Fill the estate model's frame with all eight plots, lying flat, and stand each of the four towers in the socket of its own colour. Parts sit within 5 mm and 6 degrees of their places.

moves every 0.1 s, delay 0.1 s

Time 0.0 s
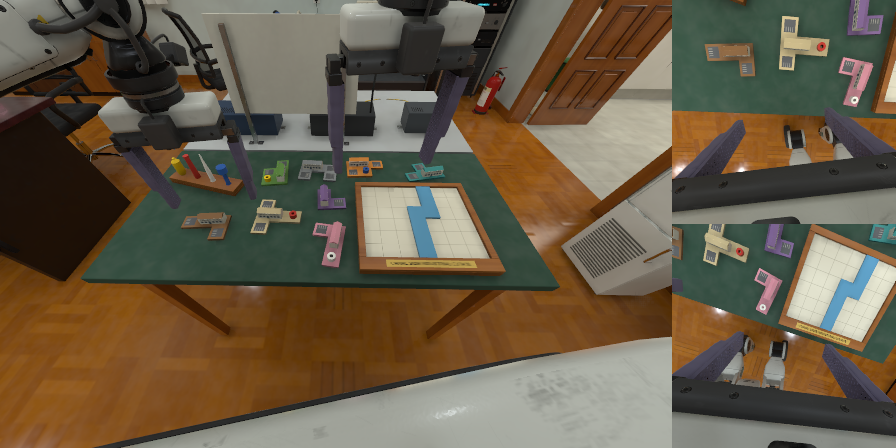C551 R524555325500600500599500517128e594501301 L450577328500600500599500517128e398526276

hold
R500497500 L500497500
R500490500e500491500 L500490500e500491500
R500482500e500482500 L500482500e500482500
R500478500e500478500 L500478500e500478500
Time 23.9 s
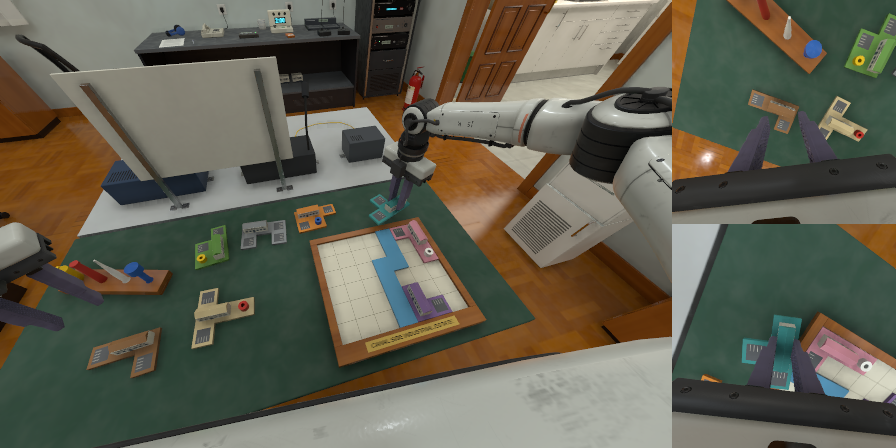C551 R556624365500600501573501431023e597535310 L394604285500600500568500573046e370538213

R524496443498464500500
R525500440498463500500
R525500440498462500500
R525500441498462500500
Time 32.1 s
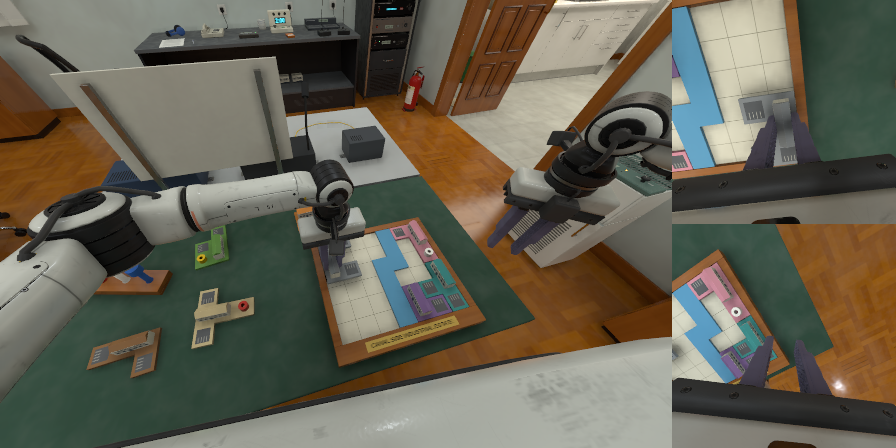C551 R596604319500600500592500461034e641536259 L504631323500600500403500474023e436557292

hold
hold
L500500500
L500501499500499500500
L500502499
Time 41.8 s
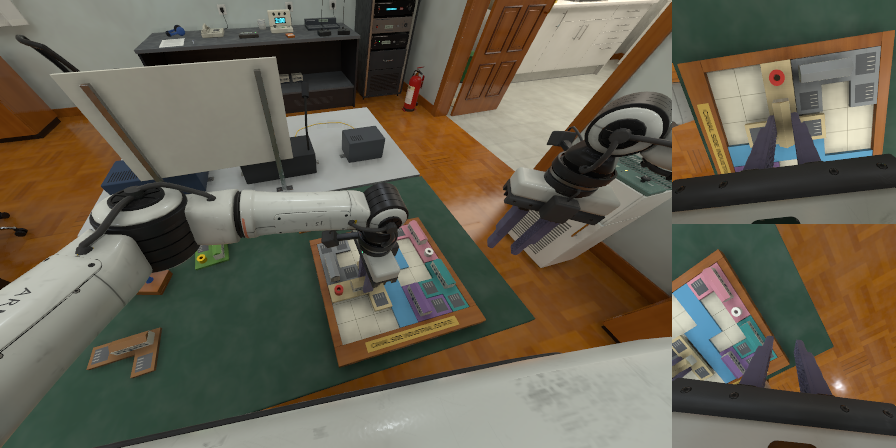C551 R596604319500600500592500461034e641536259 L525633311500600500475500597023e452555294

L500504500
L500504500
L500505500
L500505500
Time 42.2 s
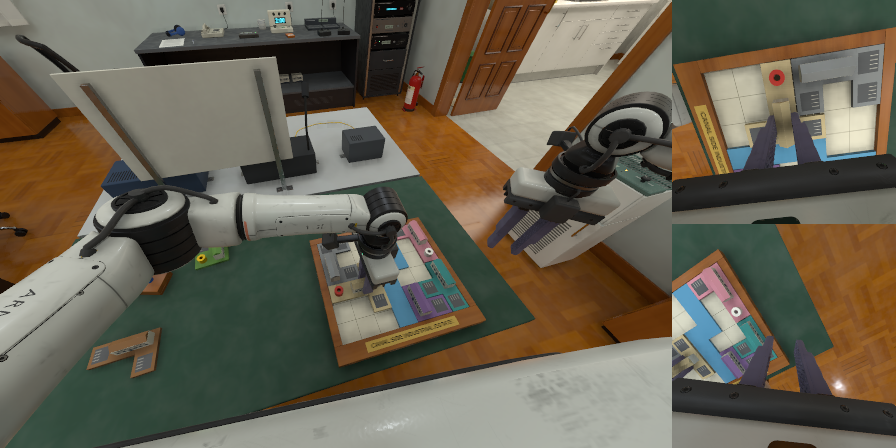C551 R596604319500600500592500461034e641536259 L525635311500600500475500597023e452556293

hold
hold
hold
hold
L500500500500500500511
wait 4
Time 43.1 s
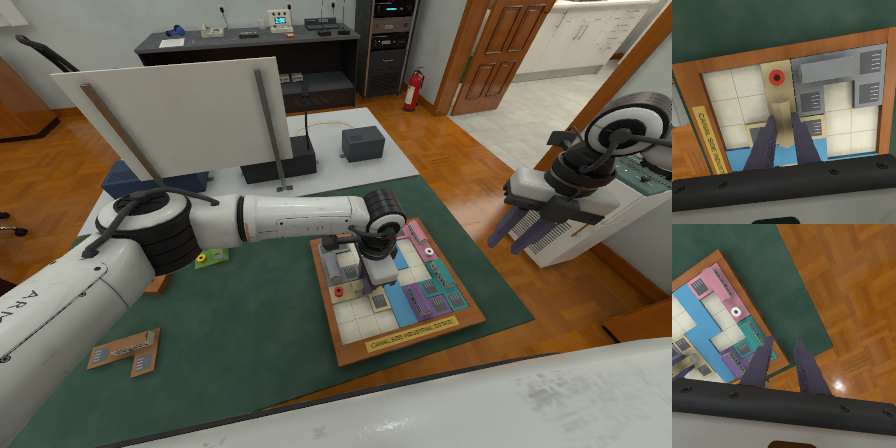C551 R596604319500600500592500461034e641536259 L525636311500600500475500597034e452556293

hold
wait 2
L500498500
L500494500
L500486501
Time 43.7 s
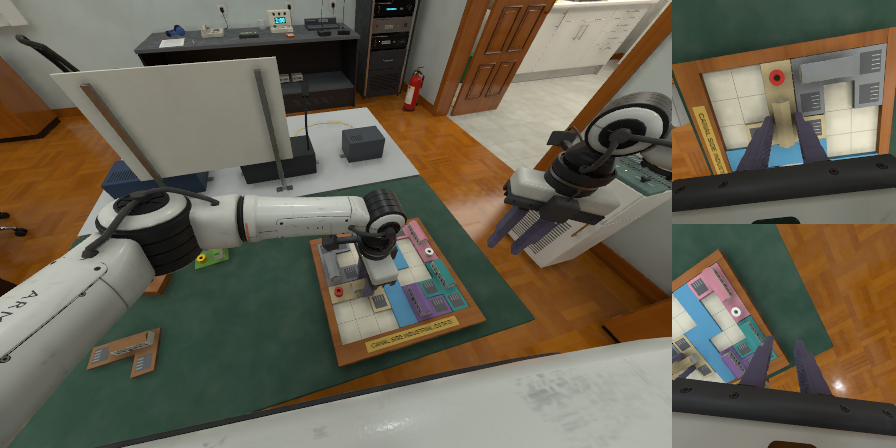C551 R596604319500600500592500461034e641536259 L525634311500600500475500597034e452556293

L499474501500499500500
L494469502500497500500
L483477505500492500500
L468487509500485500512
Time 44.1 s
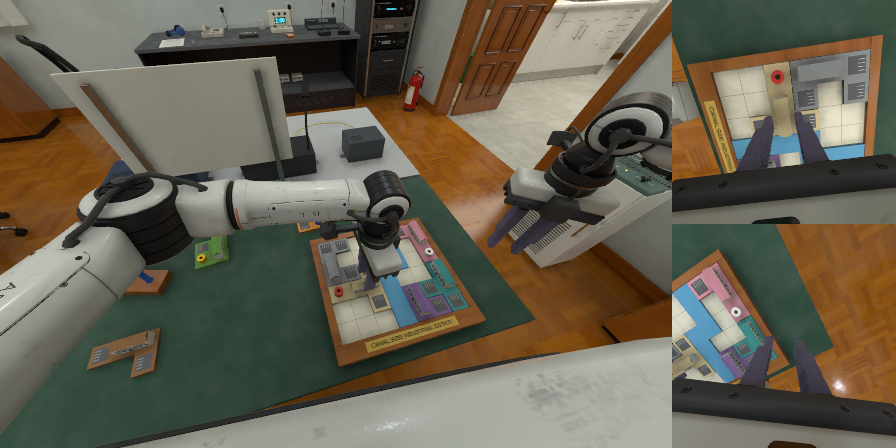C551 R596604319500600500592500461034e641536260 L523624312500600500471500596034e448550295

L452495514500478500500
L442499517499473500500
L439500518499471500500
L438501518499471501500
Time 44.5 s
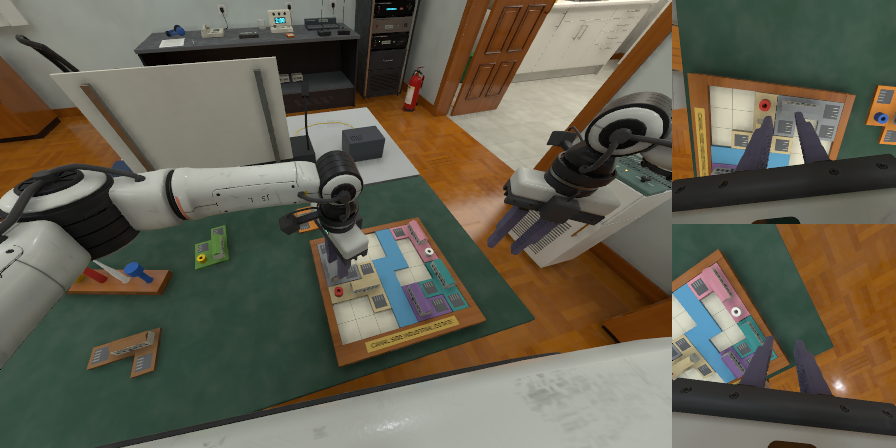C551 R596604319500600500592500461034e641536259 L497622319501600500435500576046e427549292

L438501518499471501500
L438500518500472501500
L438500518500472501500
L439500519500471500500
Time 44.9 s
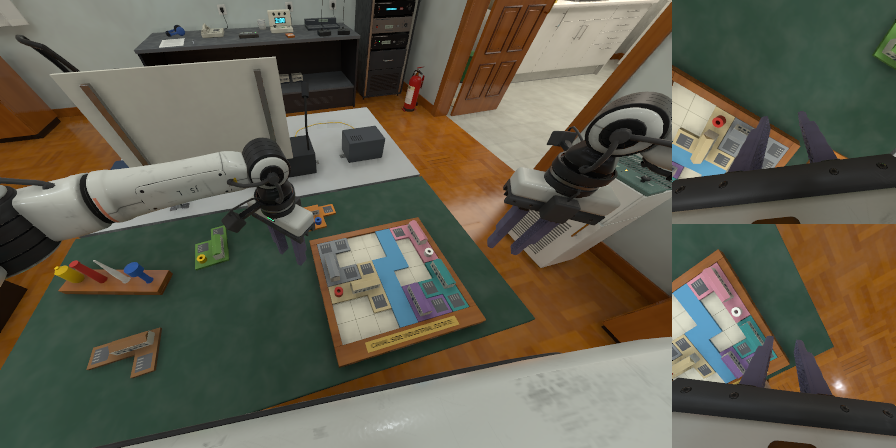C551 R596604319500600500592500461034e641536259 L473622327500600500411500545046e408549284

L439501519500471500500
L438503518500471501500
L438507518500471501500
L440513518500472501500
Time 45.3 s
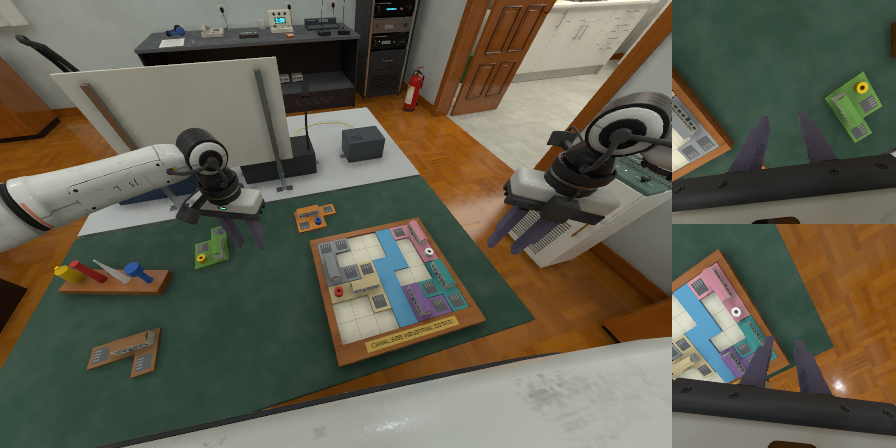C551 R596604319500600500592500461034e641536259 L445623335500600500400500501046e397549276

L444518517500474501500
L454517514500479501500
L472511509501487500500
L487506504501494501500
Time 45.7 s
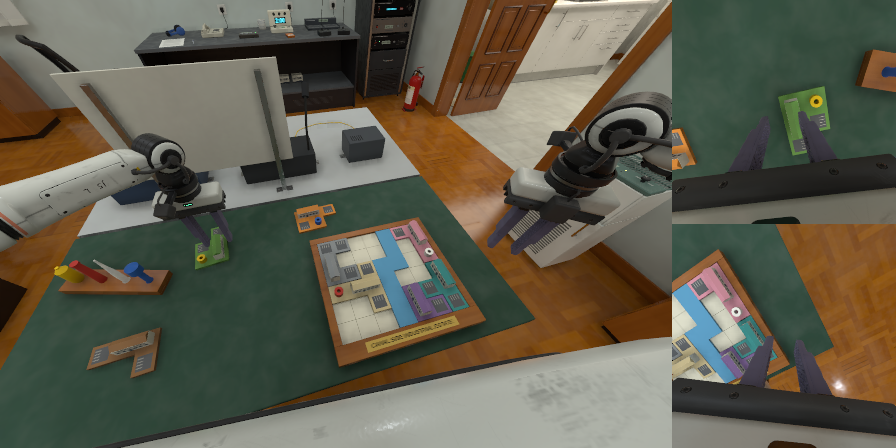C551 R596604319500600500592500461034e641536259 L423630341500600499406500466046e395551273

hold
hold
L500500500
hold
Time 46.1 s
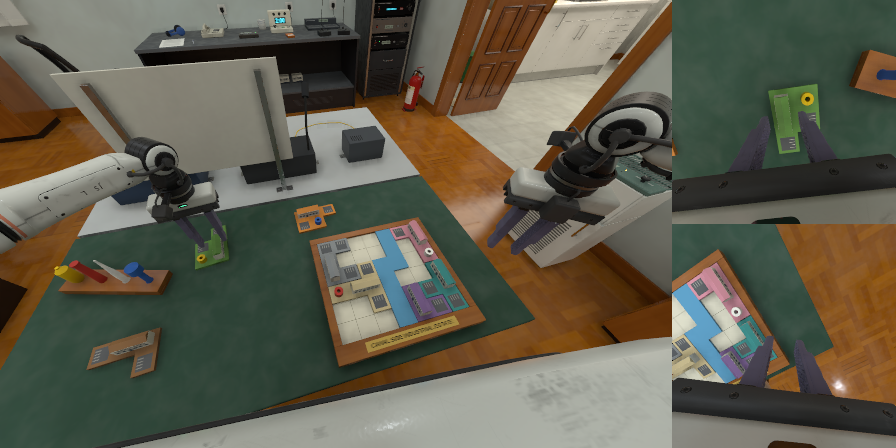C551 R596604319500600500592500461034e641536259 L421631342500600500407499463046e395552273

L500502500
L501507500
L501512500500500499500
L500514500
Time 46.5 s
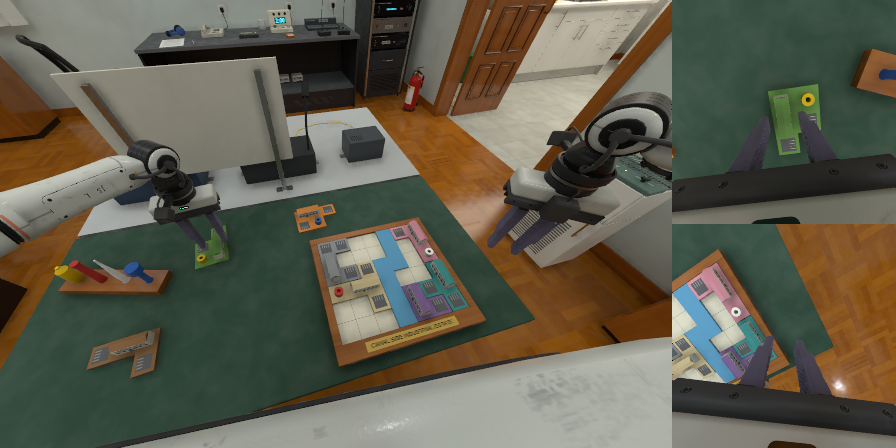C551 R596604319500600500592500461034e641536259 L421634342500600500407500463046e395553273

L500514500
L500512500
L500508500500500500460
L500505500500500500460
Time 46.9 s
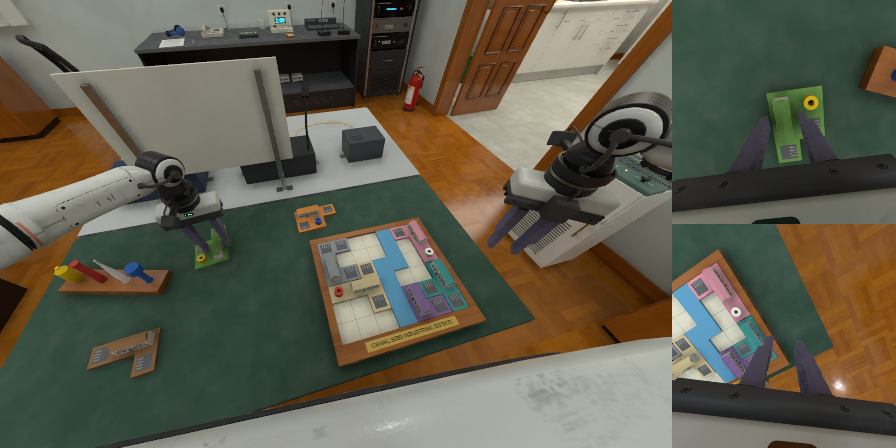C551 R596604319500600500592500461034e641536259 L421639342500600500407500463046e396555273

L500503500501501500460
hold
L500500500500500500500
L500500500500499500472
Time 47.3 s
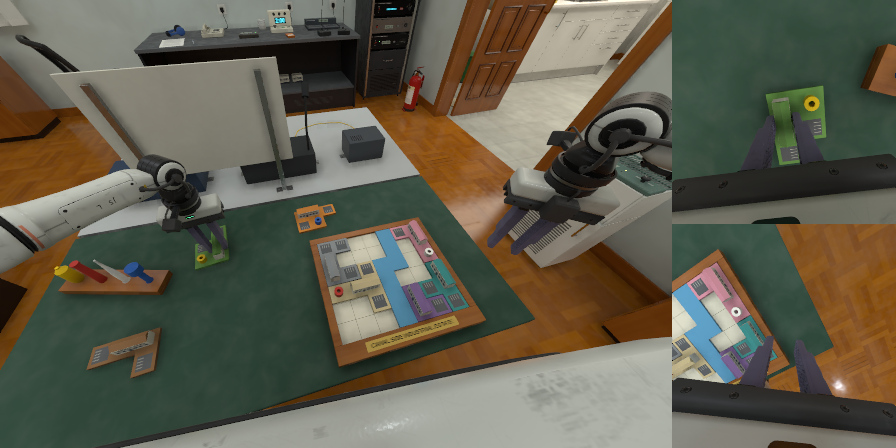C551 R596604319500600500592500461034e641536260 L421639342500600500407501464023e396556273

hold
hold
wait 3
L500494500
L501486499500501500500
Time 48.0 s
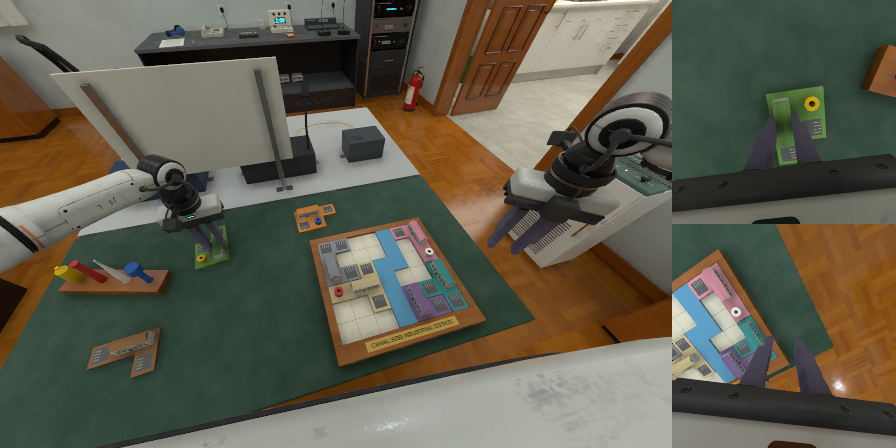C551 R596604319500600500592500461034e641536259 L421639342500600500407501463023e396555273

L508473496500504500500
L518463490499509500500
L533462482499516500500
L547468474500523500500e497485500
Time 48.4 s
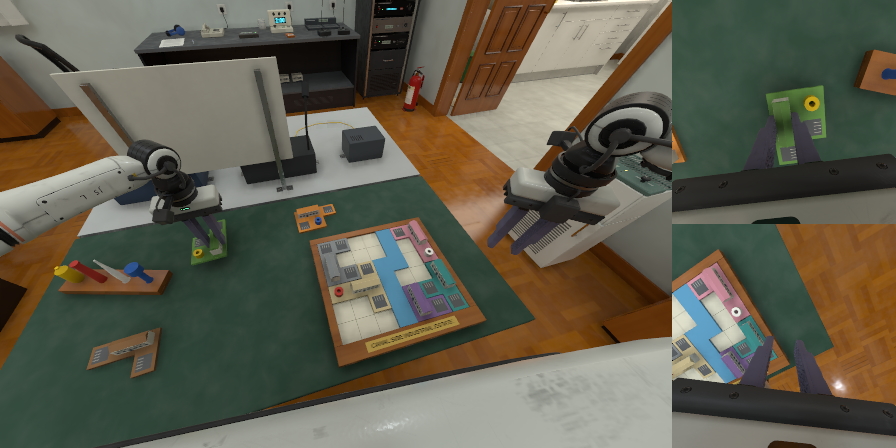C551 R596604319500600500592500461034e641536259 L430625337500600500403500477023e393549272

L554481470500527500500e503490505
L556493468499528500500
L557500467499528500500
L558501468499528499500
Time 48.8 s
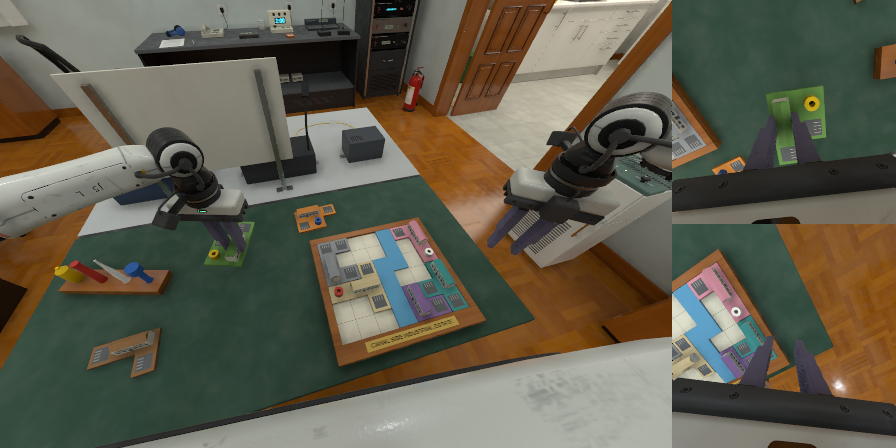C551 R596604319500600500592500461034e641536259 L454620323500600501402500519023e396547275

L558500468499528499500
L557500468499528500500
L557500468499528500500
L557500468500528499500
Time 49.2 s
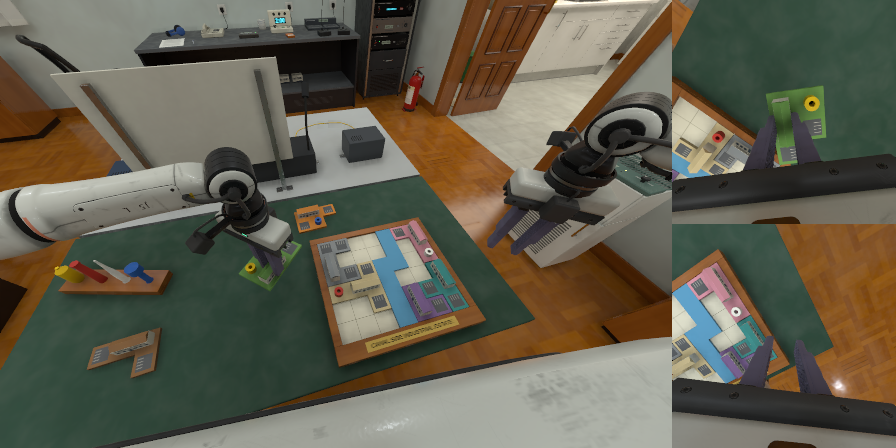C551 R596604319500600500592500461034e641536260 L480620309500600500419500559023e409549284

L557500468500528499500
L557500468500527499500
L556500469499527499500
L553501470499526499500
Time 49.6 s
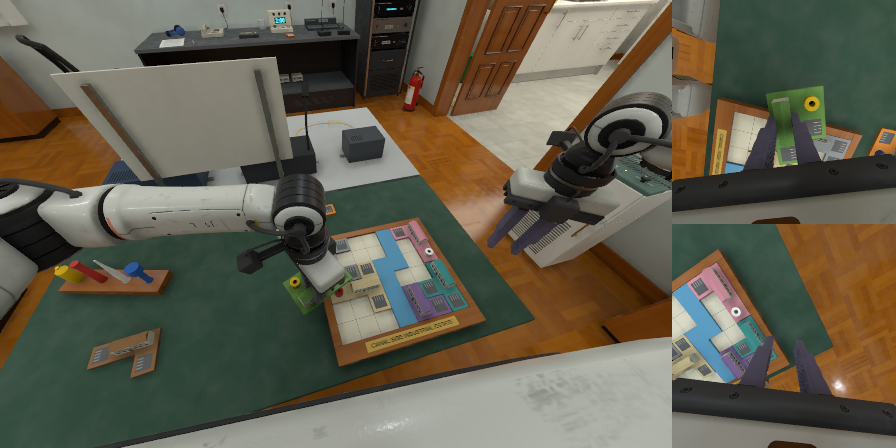C551 R596604319500600500592500461034e641536260 L502620297500600500446500584023e430551292

L544508475500522499500
L532516482500516499500
L517522490500508499500
L506525497
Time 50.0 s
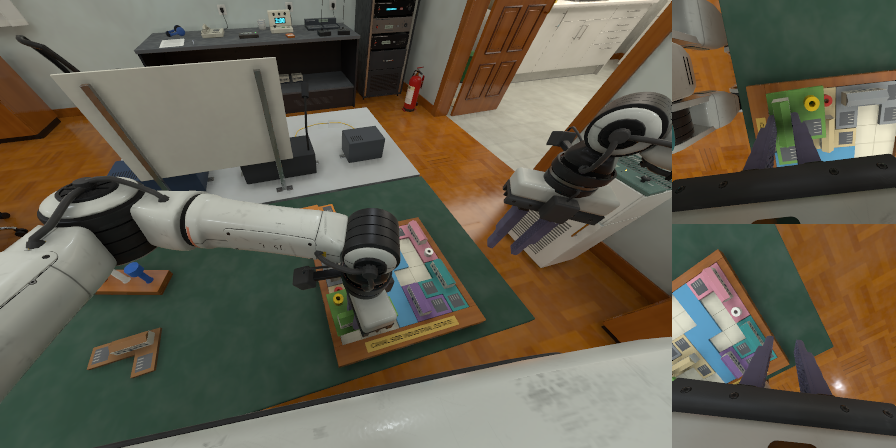C551 R596604319500600500592500461034e641536260 L519626287500600499474501597023e444554294

L501519500
L499511501500500500500
hold
L500501500
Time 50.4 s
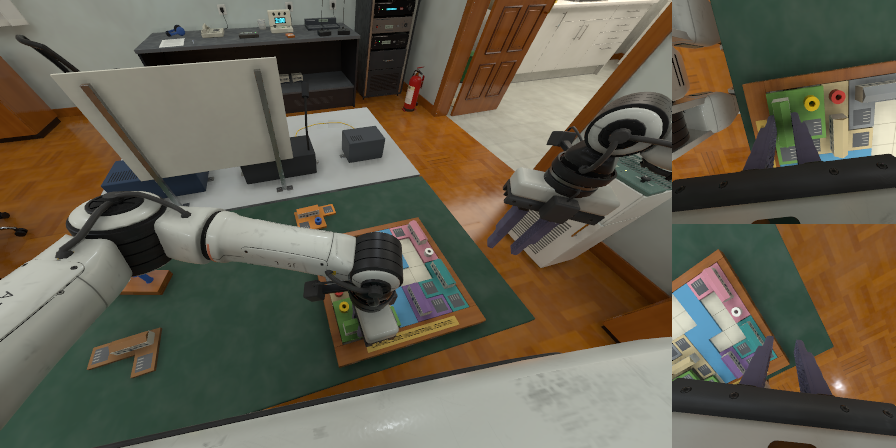C551 R596604319500600500592500461034e641536259 L520632287501600499475501597023e444557293

hold
hold
L500500499
L500502499
L500504499
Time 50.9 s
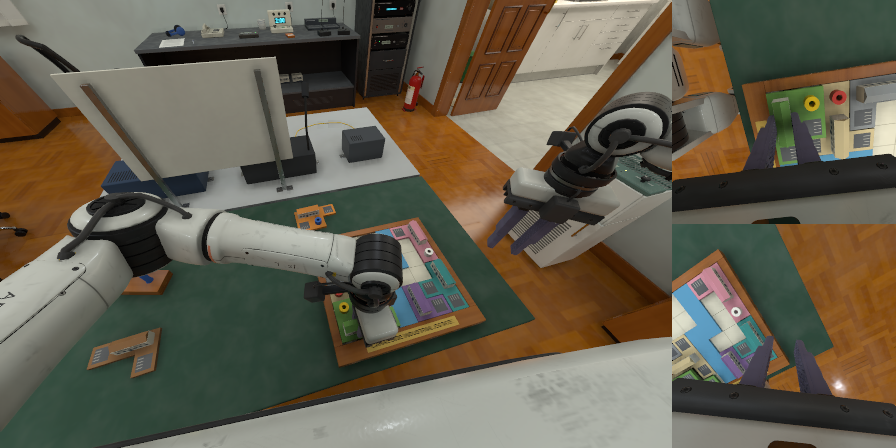C551 R596604319500600500592500461034e641536259 L520633286501600499474501597023e445557293

L501504500
L501505500
L500505500
L500505500
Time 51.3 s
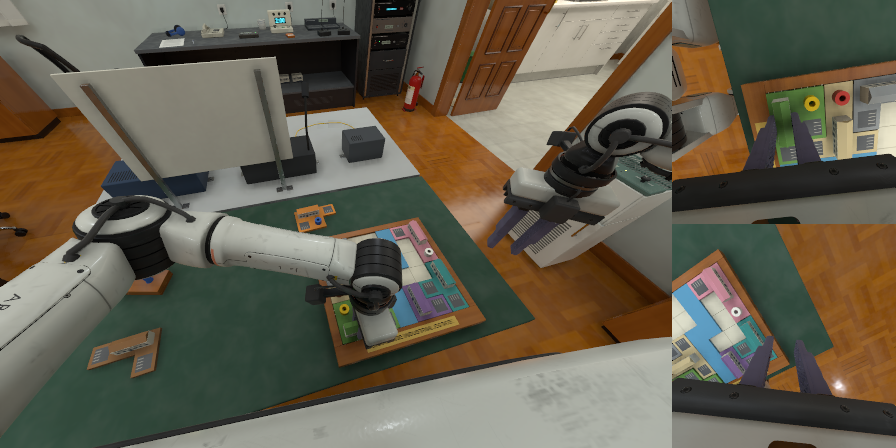C551 R596604319500600500592500461034e641536259 L520635286501600499474501597023e445558293

hold
L500501500
hold
hold
L500501500500500500511
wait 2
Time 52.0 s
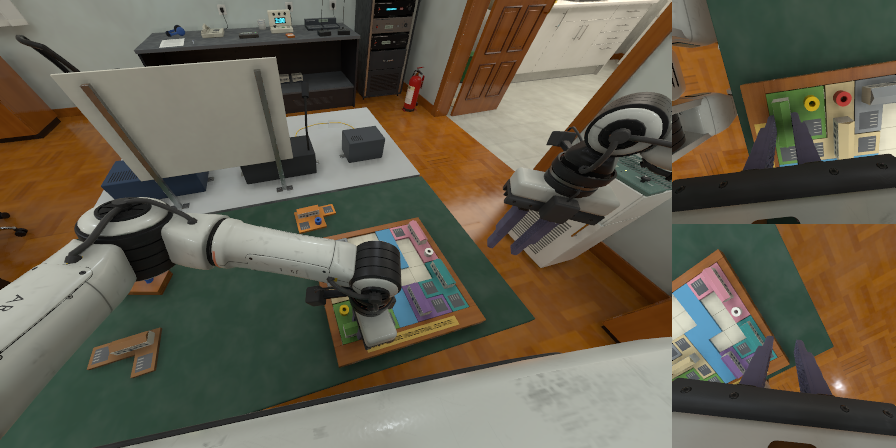C551 R596604319500600500592500461034e641536260 L520636286501600499474501597024e445559293

hold
hold
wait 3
L500498500
L500494500
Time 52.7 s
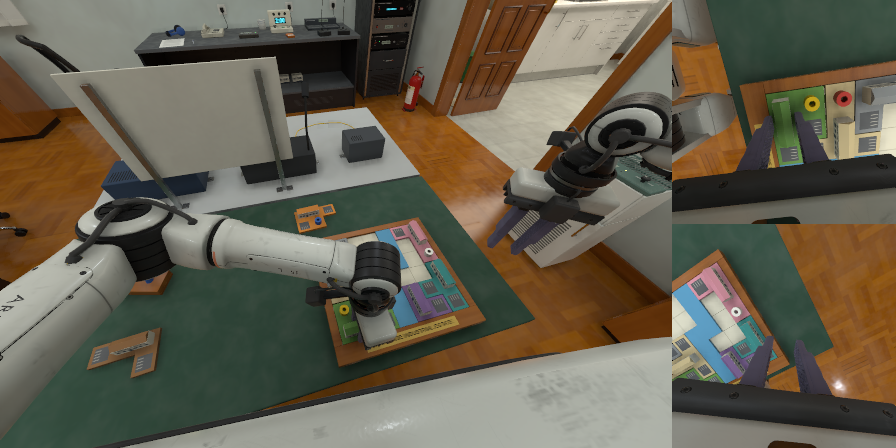C551 R596604319500600500592500461034e641536259 L520635286501600499475501597034e445559293

L500486500
L500474501
L500465500
L500461500
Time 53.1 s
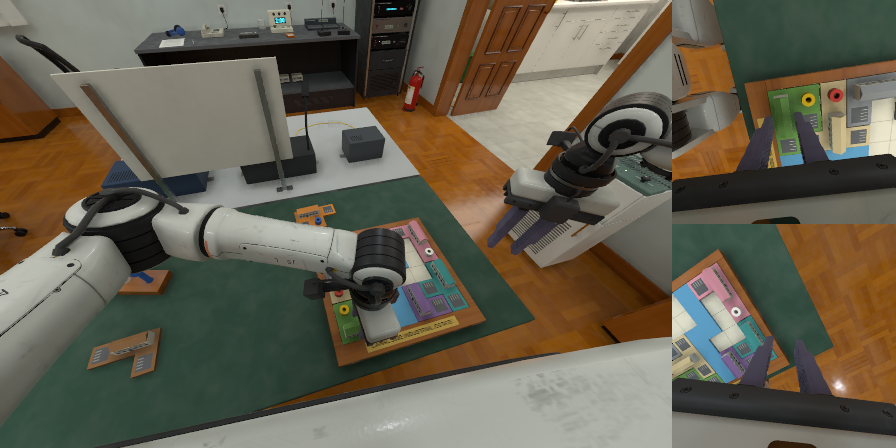C551 R596604319500600500592500461034e641536259 L520623286501600500474501597034e445553294

L500461500
L500462500
L500468500
L500480500
